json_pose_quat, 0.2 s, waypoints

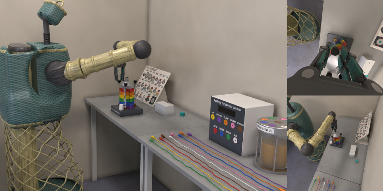R 572 -2 255, 0 0 -100, 99 -13 0, 30. Base. Camera -618 -2487 780, 48 85 -23, 87 -49 2
{"arm": {"position": [0.572, -0.002, 0.255], "rotation": [0.000, 0.751, 0.660, -0.001], "gripper": 0.030}, "base": [0.000, 0.000, 0.000]}

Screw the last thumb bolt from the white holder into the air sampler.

{"arm": {"rotation": [0.000, 0.587, 0.809, -0.001]}}
